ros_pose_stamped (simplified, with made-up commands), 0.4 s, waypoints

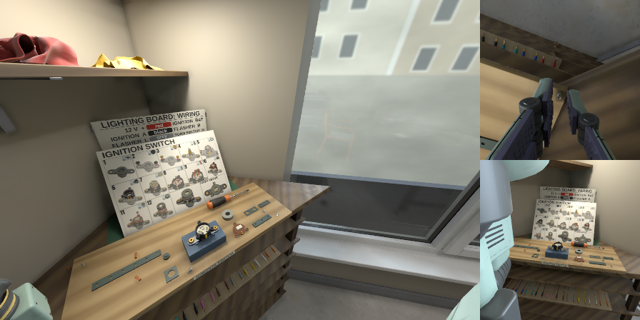R 467 204 59, 0 0 -100, -44 90 0, 15. Base. Camera 236 -44 485, 77 -43 -47, -48 -87 0
pose: {position: {x: 0.4670, y: 0.2037, z: 0.0593}, orientation: {x: -0.225, y: 0.974, z: 0.001, w: 0.001}}
gripper: {position: 0.0150}
base: {forward: 0.0000, left: 0.0000, turn_left: 0.000}

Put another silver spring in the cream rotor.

pose: {position: {x: 0.4685, y: 0.2026, z: 0.0463}, orientation: {x: -0.225, y: 0.974, z: 0.006, w: 0.001}}
base: {forward: -0.0001, left: 0.0001, turn_left: 0.000}
